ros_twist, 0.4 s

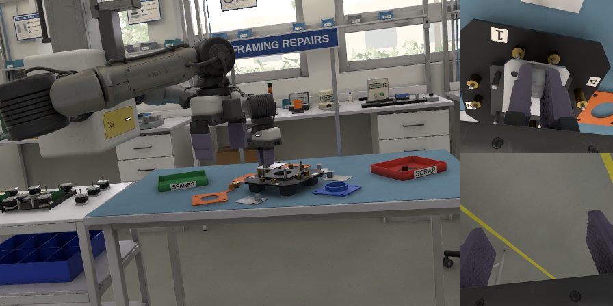R 470 -400 257, 0 0 -100, 47 88 0, 94. L 476 164 107, 0 0 -100, -85 52 0, 13. Base. Camera 679 -1313 412, -20 96 -18, 98 19 -12

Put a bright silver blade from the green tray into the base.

right_twist: {linear: {x: 0.000, y: 0.000, z: 0.000}, angular: {x: 0.00, y: 0.00, z: 0.00}}
right_gripper: {position: 0.094}
left_twist: {linear: {x: -0.001, y: 0.000, z: -0.050}, angular: {x: -0.01, y: 0.01, z: 0.00}}
left_gripper: {position: 0.000}
cmd_vel: {linear: {x: 0.000, y: 0.000}, angular: {z: 0.000}}
